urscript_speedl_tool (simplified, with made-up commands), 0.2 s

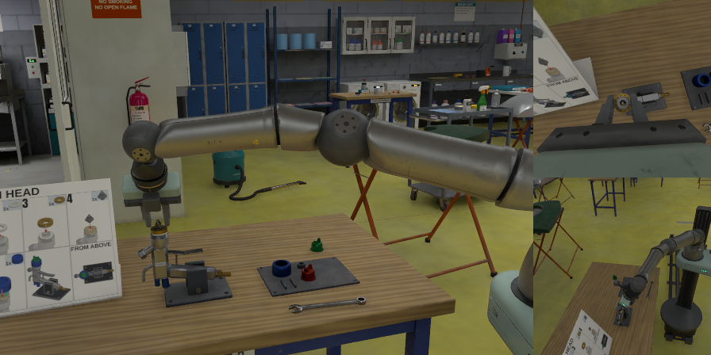R -244 348 957, -7 86 50, 99 0 15, 28. Base. Camera 1383, -1 26 97, 100 2 0

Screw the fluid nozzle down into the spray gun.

speedl(in_tool([0.000, 0.003, 0.000, 0.22, 0.00, -0.38]), a=5)
rq_move(190)
set_base([0.000, 0.000, 0.00])
